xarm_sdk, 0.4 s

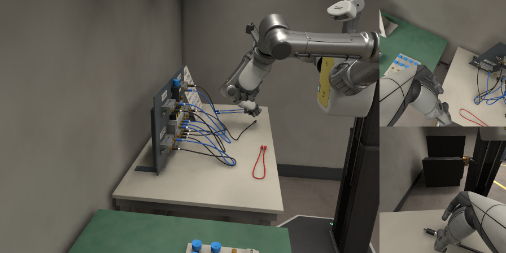R 423 -403 70, -17 -53 -83, -94 33 -2, 12, tips 16 31 122, 18 70 124, 7 47 80, -11 44 71. L 458 503 463, -12 -74 -66, -60 -48 64, 12, tips 16 -31 122, 18 -71 124, 7 -47 80, -11 -43 71. Base. Camera 472 1555 759, 16 -91 -37, -99 -17 0
right.set_servo_cartesian([422.9, -402.7, 69.9, -178.6, -33.9, -110.1])
right.set_gripper_position(97)
right.move_thumb(16.4, 30.6, 122.1)
right.move_index(17.9, 70.4, 123.6)
right.move_middle(6.9, 46.9, 80.0)
right.move_ring(-10.7, 43.5, 71.2)
left.set_servo_cartesian([458.5, 502.5, 463.1, 136.0, -22.5, -31.1])
left.set_gripper_position(95)
left.move_thumb(16.4, -30.8, 122.2)
left.move_index(17.7, -70.6, 123.8)
left.move_middle(6.6, -46.6, 79.8)
left.move_ring(-10.7, -43.4, 71.2)
base.move(0.0, 0.0, 0.0)

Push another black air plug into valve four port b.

right.set_servo_cartesian([417.9, -404.2, 56.7, -180.0, -33.7, -111.9])
right.set_gripper_position(96)
right.move_thumb(16.5, 31.3, 122.2)
right.move_index(17.9, 70.9, 123.1)
right.move_middle(6.9, 47.0, 80.3)
right.move_ring(-10.7, 43.0, 70.5)
left.set_servo_cartesian([458.4, 502.7, 462.9, 136.0, -22.5, -31.2])
left.set_gripper_position(97)
left.move_thumb(16.7, -30.8, 122.3)
left.move_index(17.5, -70.2, 123.7)
left.move_middle(6.2, -47.1, 79.4)
left.move_ring(-10.7, -43.4, 71.3)
base.move(0.1, 0.0, 0.0)
